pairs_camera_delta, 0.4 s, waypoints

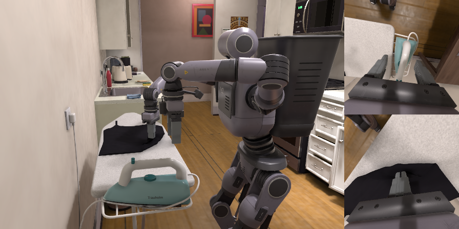R -103 105 1340, 0 97 25, -39 23 -89, 3. L 6 69 879, 2 97 24, 16 24 -96, 72. Camera 1364, -1 -97 -25

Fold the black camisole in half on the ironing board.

R: position x=+37 y=+7 z=-22 rotation rx=-0.3 ry=+5.8 rz=+1.4 grip=-2 | L: position x=+0 y=+0 z=+0
